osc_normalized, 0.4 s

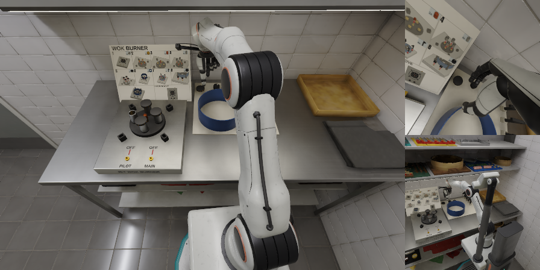R 820 61 154, -8 -2 -100, 98 -20 -7, 68, tips 21 22 177, 34 111 179, 9 111 178, -14 57 93, -30 55 84. Base. Camera 17 150 711, 60 -6 -80, -10 -100 0

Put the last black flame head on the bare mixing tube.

[0.400, 0.088, -0.322, 0.028, -0.065, 0.283, 0.01, 0.000, 0.000, 0.000, 0.000, 0.000, 0.000, 0.000, 0.000, 0.000, 0.000, 0.000, 0.000, 0.000, 0.000, 0.000, 0.000, 0.000, 0.000]
